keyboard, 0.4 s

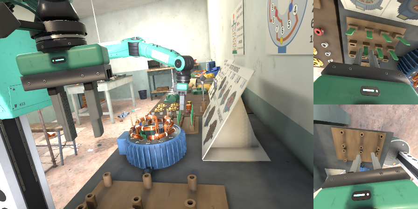R -125 90 263, 1 100 0, -100 1 -4, 32. L 95 234 859, -14 99 3, -24 -1 -97, 21. Base. Camera 1122, -3 23 97, 99 13 0

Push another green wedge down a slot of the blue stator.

L> f1 x21
